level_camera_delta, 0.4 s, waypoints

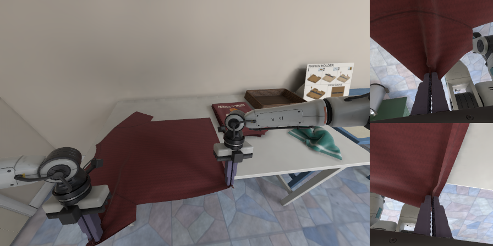R 180 501 231, 4 94 -34, 99 0 11, 4. L -267 494 67, 4 94 -34, 99 0 11, 3. Base. Head -8 40. Camera 1336, 0 64 77, 100 0 0

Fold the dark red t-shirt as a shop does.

R501501485494500500498 L501501486493501499499 B500500500 E500501
